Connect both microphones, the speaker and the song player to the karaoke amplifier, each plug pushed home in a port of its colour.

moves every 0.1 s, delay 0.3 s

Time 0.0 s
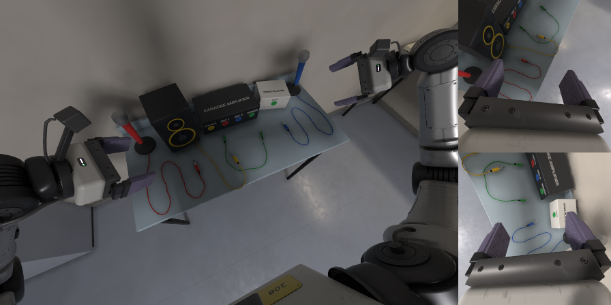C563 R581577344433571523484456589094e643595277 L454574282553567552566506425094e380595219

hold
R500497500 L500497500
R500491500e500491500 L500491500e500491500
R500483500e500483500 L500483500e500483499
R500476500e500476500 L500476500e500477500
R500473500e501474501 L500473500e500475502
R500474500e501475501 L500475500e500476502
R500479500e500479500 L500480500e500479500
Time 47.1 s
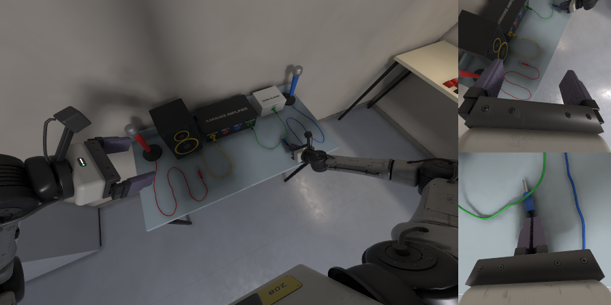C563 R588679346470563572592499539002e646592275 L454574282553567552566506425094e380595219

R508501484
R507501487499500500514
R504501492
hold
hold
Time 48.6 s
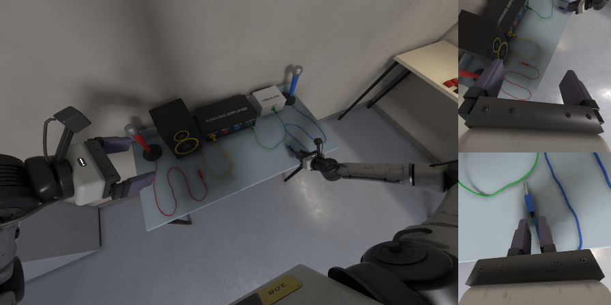C563 R593672336470564571592500539025e651580272 L454574282553567552566506425094e380595219

hold
hold
hold
R498504504500498500491
R495510509500497500500
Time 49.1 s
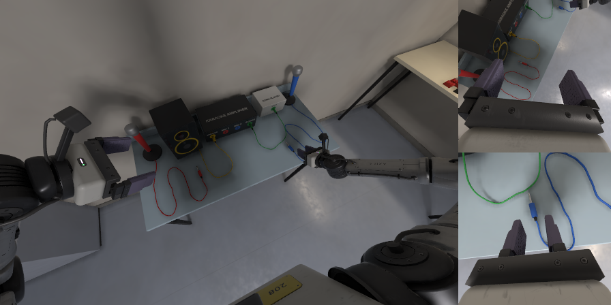C563 R593665336470564571592500539034e652575272 L454574282553567552566506425094e380595219

R491519516499494500500
R488524520499492500500
R489523518499493500500
R492518513500495500500
R495513509
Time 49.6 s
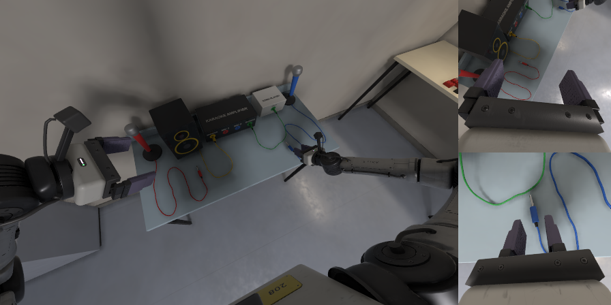C563 R590672342464564568588500547025e649584274 L454574282553567552566506425094e380595219

R497510506
R498506503
hold
hold
R499501501500500500475
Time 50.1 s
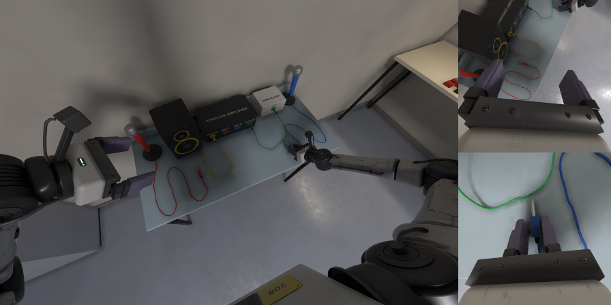C563 R587679347461564566586500550025e646592275 L454574282553567552566506425094e380595219

hold
hold
hold
hold
hold
hold
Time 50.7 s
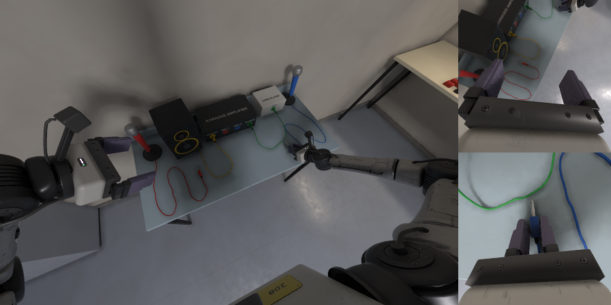C563 R587679347461564566586500551015e646592275 L454574282553567552566506425094e380595219

hold
R499495500
R499488500499500500500
R501477500
R499470501
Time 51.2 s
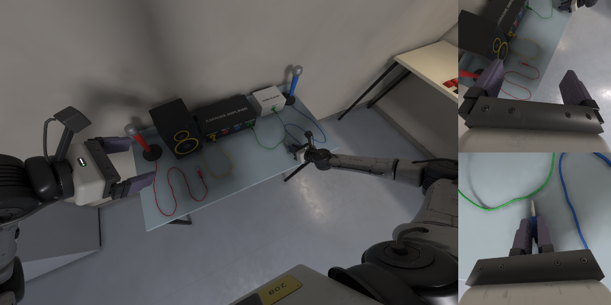C563 R587678347461564566586500551013e646591276 L454574282553567552566506425094e380595219

R487474502500501500500
R472483502500502500500
R457492502500503500500
R451497503500503500500
R449500504500503500500
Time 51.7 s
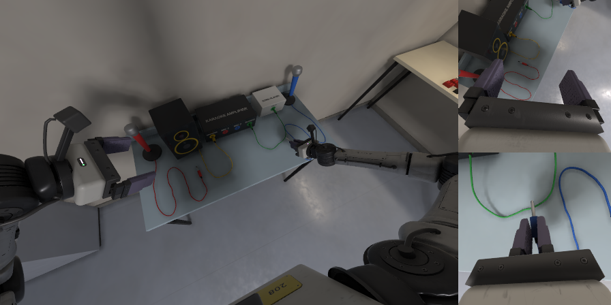C563 R581666347463565566587500549013e647584277 L454574282553567552566506425094e380595219

R449500504500504500500
R449500504501504500500
R448500503501503500500
R449500504500503500500
R449500504500504500500
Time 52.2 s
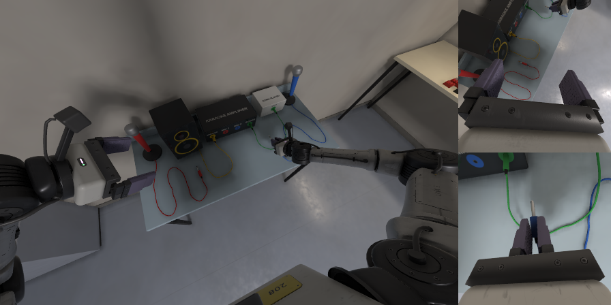C563 R555666349467565569590500543013e635598287 L454574282553567552566506425094e380595219

R452501506500504500500
R455503509500503500500
R465506514500502500500
R475507517
R486507516
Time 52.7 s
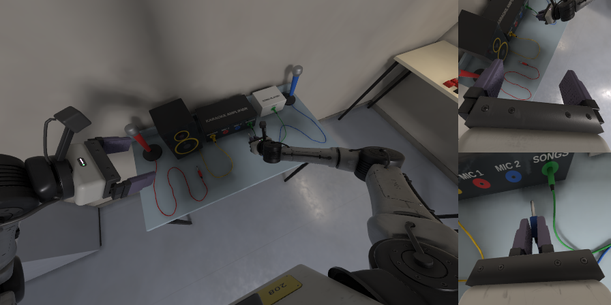C563 R528667352471565570593500538013e616612296 L454574282553567552566506425094e380595219

R492505512
R497503506
hold
R501500500
hold
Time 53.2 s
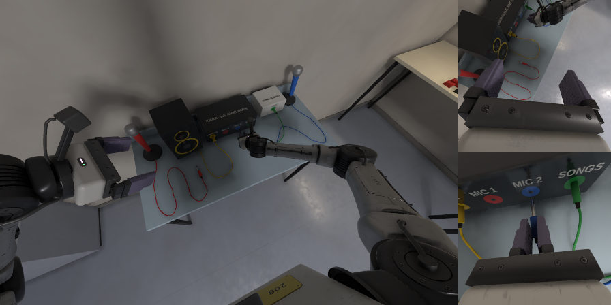C563 R520670359472565571593500537013e606615299 L454574282553567552566506425094e380595219

hold
hold
R498500505
R496499510500499501500
R496499512
R496499510
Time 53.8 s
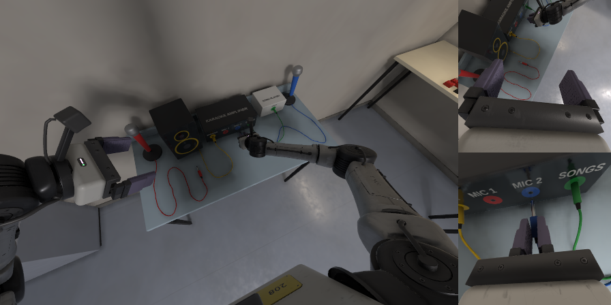C563 R520670360472565571593500537013e606615299 L454574282553567552566506425094e380595219

R496500509
R496500510
R497500509
R497499508
R497498509501500500500
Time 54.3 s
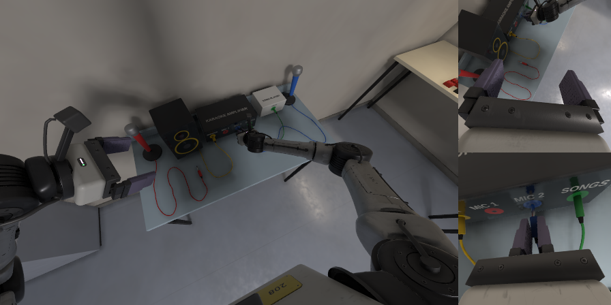C563 R518670365471565570593501538013e603615301 L454574282553567552566506425094e380595219

R496498510
R496497510
R496497512
R495496514
R494496517
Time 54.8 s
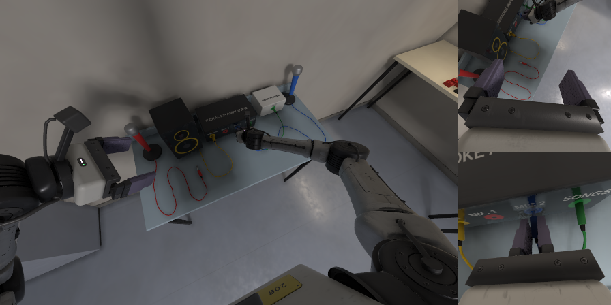C564 R517670367471565570592500538013e600614303 L454574282553567552566506425094e380595220

R493496519
R494496516
hold
hold
hold
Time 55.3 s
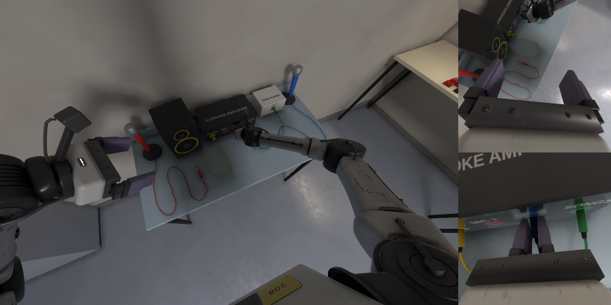C564 R516670370471566569592500538013e598614304 L454574282553567552566506425094e380595220

R498498506501500501500
R500499501500501500500
R500500499
R500500499500500500521
hold
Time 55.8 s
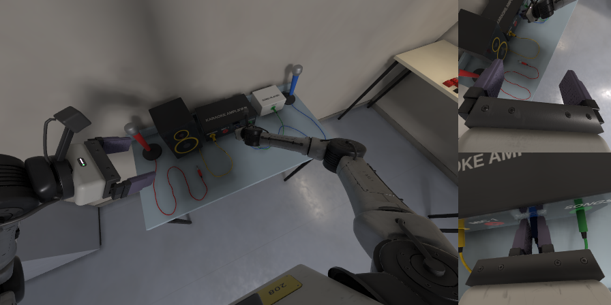C563 R516670370472567569593500538013e599614304 L454574282553567552566506425094e380595219

hold
hold
hold
hold
hold
hold
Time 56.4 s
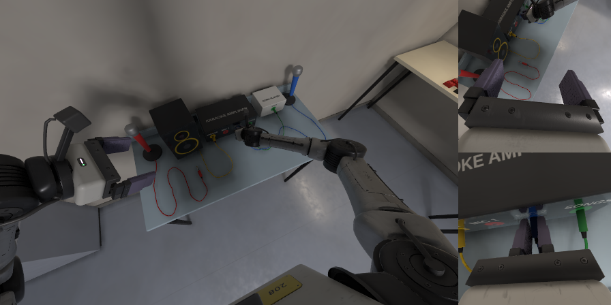C563 R516670370472567569593500538013e599614303 L454574282553567552566506425094e380595219

hold
hold
hold
hold
R501495498
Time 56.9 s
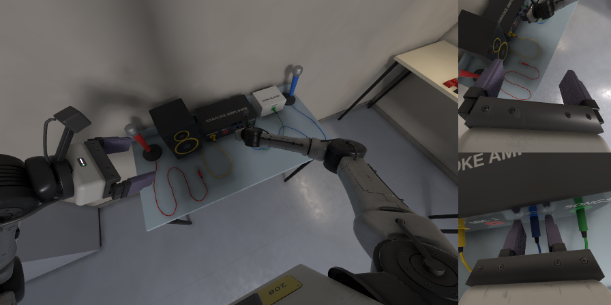C563 R516670370472567569593500538034e599614303 L454574282553567552566506425094e380595219

R503489494
R506480487
R508473479
R505473468501499501500
R498479460
R486490456500499500500
R474497458500498500500
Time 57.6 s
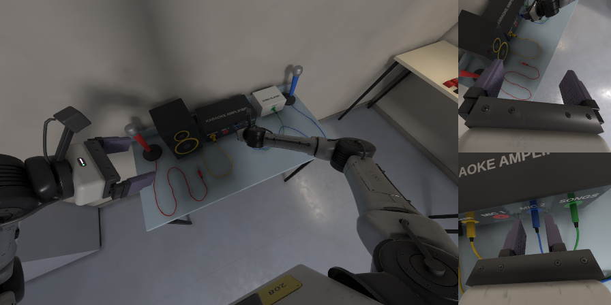C563 R519660362472566569593500538034e607610302 L454574282553567552566506425094e380595219

R467502458
R467504458501499500500
R468505459501499500500
R468504459501498501500
R467503459
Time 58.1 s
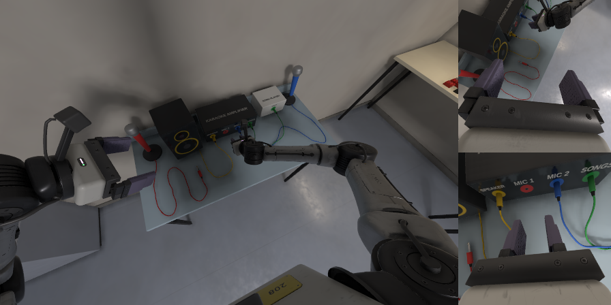C563 R508657340469566569592500540034e602617300 L454574282553567552566506425094e380595219

R468504459500499500500
R468504459500499500500
R468504460501498500500
R468504460
R469505460500499500500
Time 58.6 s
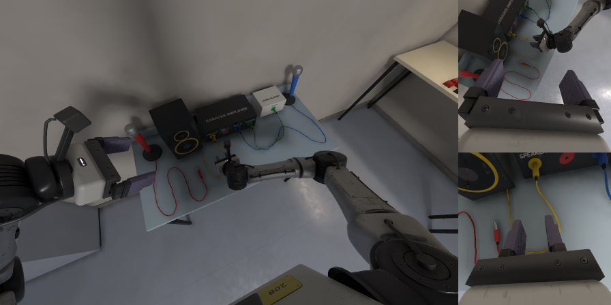C563 R491659318467565569591501542034e586628297 L454574282553567552566506425094e380595219

R469507465500499500500
R472510474
R481510488501499500500
R490510498
R497506503
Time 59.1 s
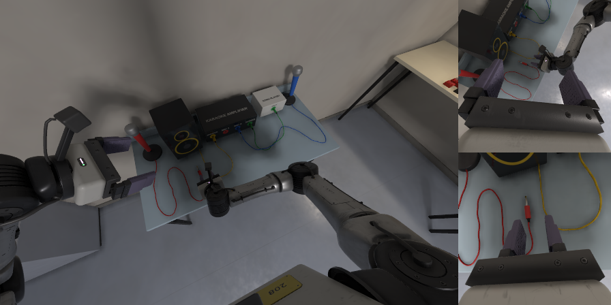C563 R475662298466564569590500544034e567637289 L454574282553567552566506425094e380595219

hold
hold
hold
R499505505
R497510511499500500500
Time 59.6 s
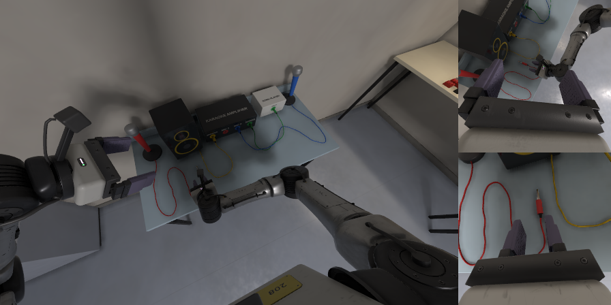C563 R471665296465563569589500545034e565637288 L454574282553567552566506425094e380595219

R495518519
R493523525
R494523523
R495519517
R496514511
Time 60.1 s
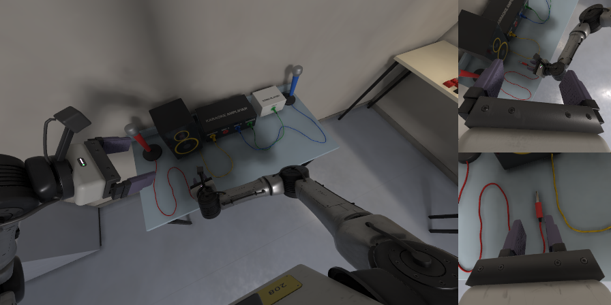C563 R469671302466564569589500545034e564637289 L454574282553567552566506425094e380595219

R497510507
R498505504
hold
hold
R500500500500500500466
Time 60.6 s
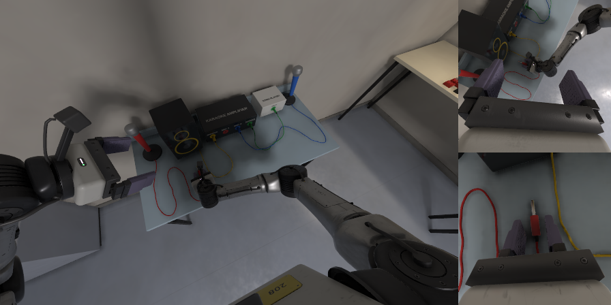C563 R467679310465564569589500545034e563637289 L454574282553567552566506425094e380595219

hold
hold
hold
hold
hold
hold
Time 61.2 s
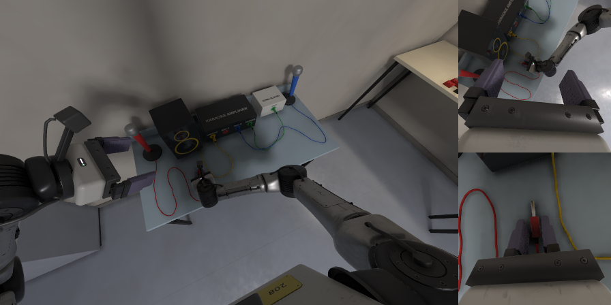C563 R467679310465564569589500545015e562637289 L454574282553567552566506425094e380595219

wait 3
R500494500
R500487500
R500476500
R502469502
R510469509500501500500
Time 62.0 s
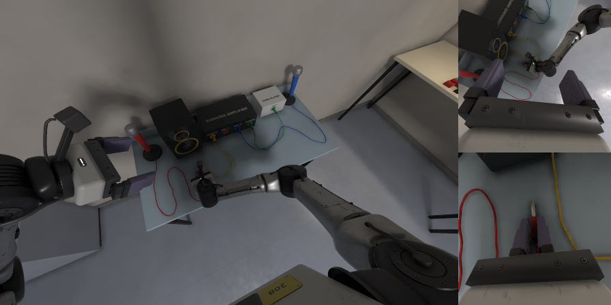C563 R467677310465564569589500545013e563636290 L454574282553567552566506425094e380595219

R521474518
R532480526500502500500
R537484532500502500500
R539489534500502500500
R540495535500503500500
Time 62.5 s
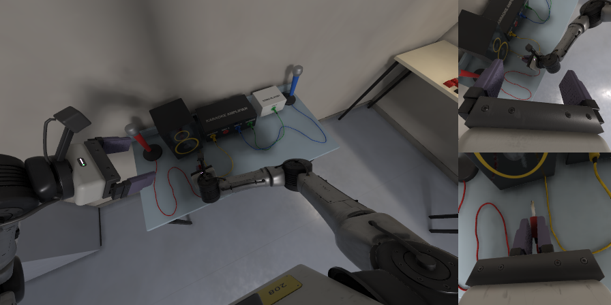C563 R473663315466564569590500544013e571630296 L454574282553567552566506425094e381595219

R540502534500503500500
R540509534500503500500
R537514534
R532516533500502500500
R520516531500502500500
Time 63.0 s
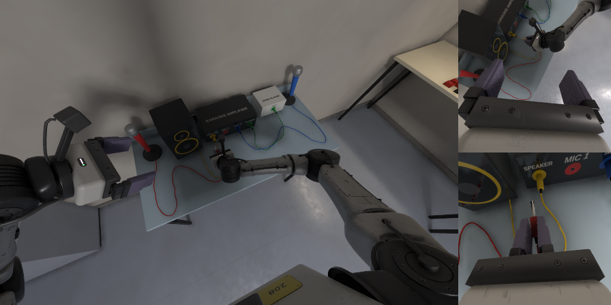C563 R494660333469564570592500540013e591622300 L454574282553567552566506425094e380595219

R508515528
R499511522
R497507515
R498504507
hold
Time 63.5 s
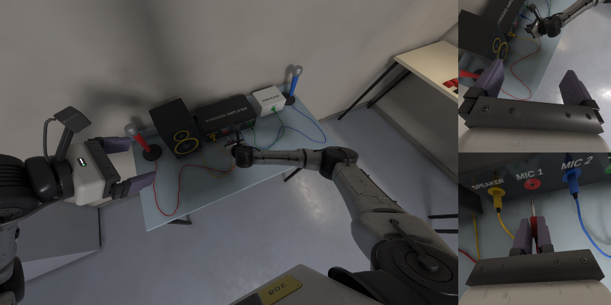C563 R505668349471564571593500537013e595620300 L454574282553567552566506425094e380595219

hold
hold
R497499506500499500500
R495499511500498499500
R495499512
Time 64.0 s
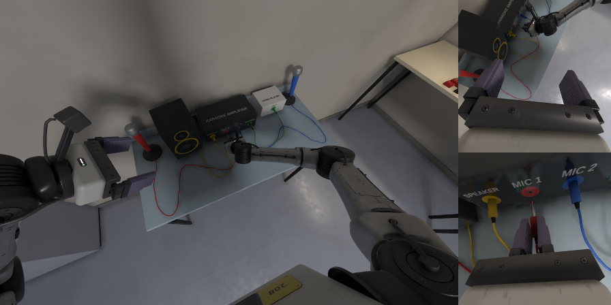C563 R504670352471564571593501537013e594620301 L454574282553567552566506425094e380595219

R496500509
R496500509
R496500510
R496499509
R497498508
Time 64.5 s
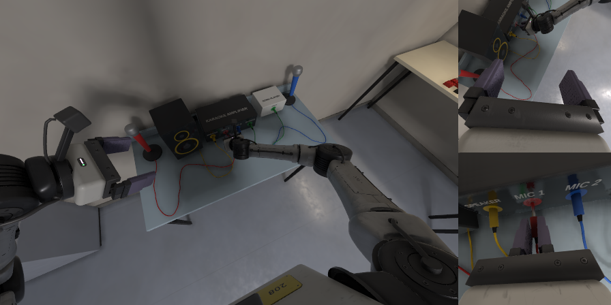C563 R502670357471565570592500539013e591619303 L454574282553567552566506425094e380595219

R496498509
R496498509
R496498509
R495497512
R494496514502500501500
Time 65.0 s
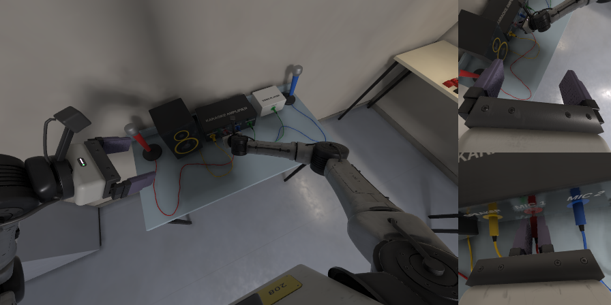C563 R500670360471565570592500539013e589618304 L454574282553567552566506425094e380595219

R493496517
R493496518
R494496514
R495496512
hold
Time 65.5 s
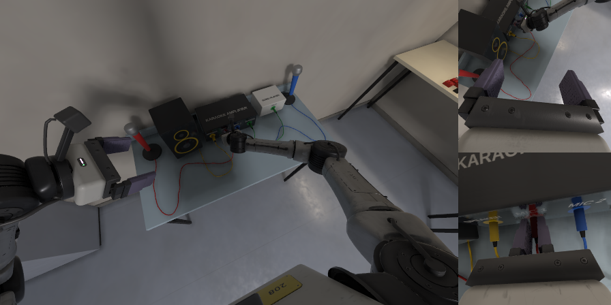C563 R499670363471566570592500539013e587618305 L454574282553567552566506425094e380595219

hold
R497498506501500501500
R499499501500500500500
R500500499
R500500499501500500521
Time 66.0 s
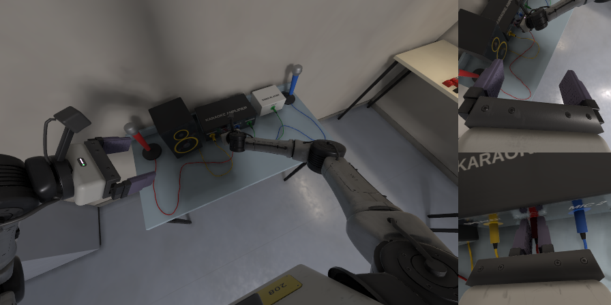C564 R499670363471566569592500538013e586617305 L454574282553567552566506425094e380595220

hold
hold
hold
hold
hold
hold
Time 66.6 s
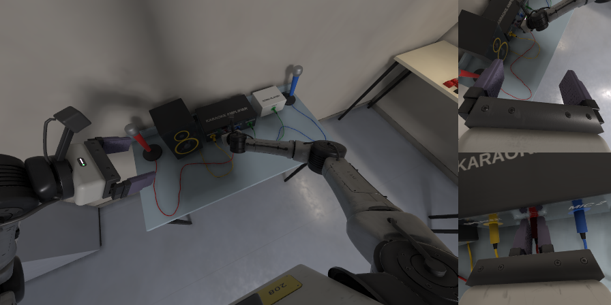C563 R500670363472566570592499538013e587618304 L454574282553567552566506425094e380595219

hold
hold
hold
R501495498
R502490495
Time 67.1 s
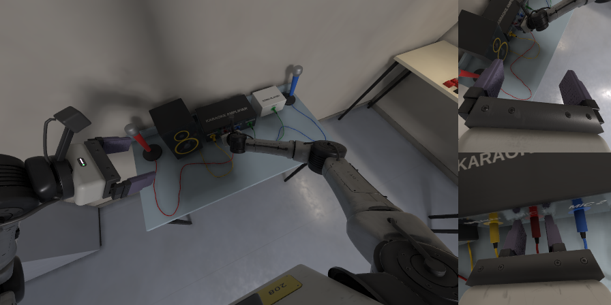C563 R500670363472566570592499538034e587618304 L454574282553567552566506425094e380595219

R505481489
R508475482
R511471474
R513472469499500500526
R513475468
R512479473500500500500
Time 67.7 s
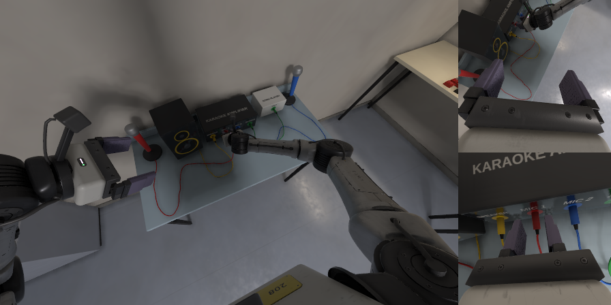C563 R502661357472566570592499538034e594615305 L454574282553567552566506425094e380595219

R508485481
R505491488
R502496494
hold
hold
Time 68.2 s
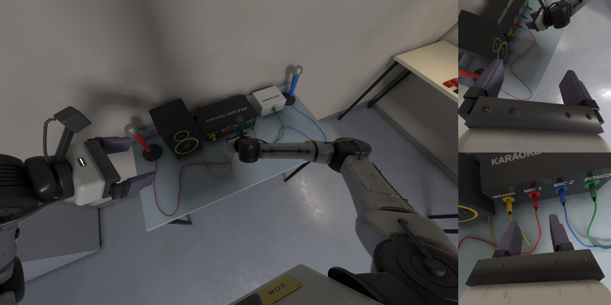C563 R508649343471566570592500538056e602612303 L454574282553567552566506425094e380595219

hold
hold
hold
hold
hold
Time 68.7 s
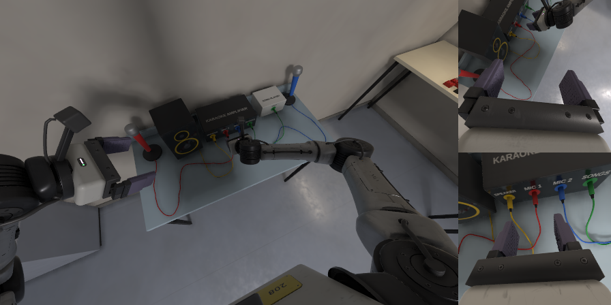C563 R508649342471566570592500538060e603612303 L454574282553567552566506425094e380595219

hold
hold
hold
hold
hold
